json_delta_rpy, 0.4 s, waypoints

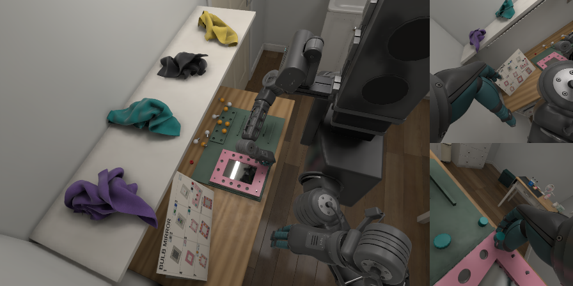R 252 -97 56, 0 0 -100, -94 -35 0, 18, tips 15 30 125, 24 63 126, 6 64 126, -10 40 65. L 72 374 574, 0 0 -100, -100 0 0, 96, tips 15 12 123, 21 -106 124, 4 -106 125, -13 -107 122. Base. Camera 159 537 1250, 28 -47 -84, -93 -36 -11

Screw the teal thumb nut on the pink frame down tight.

{"right": {"position": {"x": 0.2, "y": -0.8, "z": -0.6}, "rotation": {"roll": 0.1, "pitch": 0.2, "yaw": -50.5}, "grip": 0.02, "thumb": {"thumb_x": 4.0, "thumb_y": 28.0, "thumb_z": -12.0}, "index": {"index_x": -3.0, "index_y": -15.0, "index_z": -6.0}, "middle": {"middle_x": -0.4, "middle_y": -15.4, "middle_z": -6.4}, "ring": {"ring_x": 0.0, "ring_y": 0.0, "ring_z": -5.3}}, "left": {"position": {"x": -0.1, "y": -0.1, "z": -0.1}}}
